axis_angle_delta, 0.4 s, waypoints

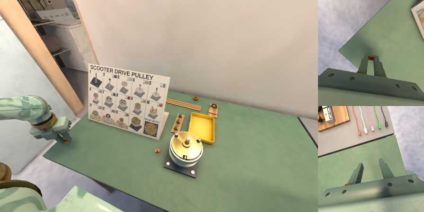R 367 -457 183, 1 -42 -91, -100 2 -2, 46. L 258 516 44, 1 1 -100, 63 -78 0, 17. Base. Camera 149 29 522, 67 25 -70, 35 -94 0

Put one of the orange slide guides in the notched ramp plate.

right position: 0.0 0.0 0.0
left position: 2.7 -8.4 6.2; rotation: 0.02 0.02 1.00 4.7; gripper: 0.0
base: 0.0 0.0 0.0
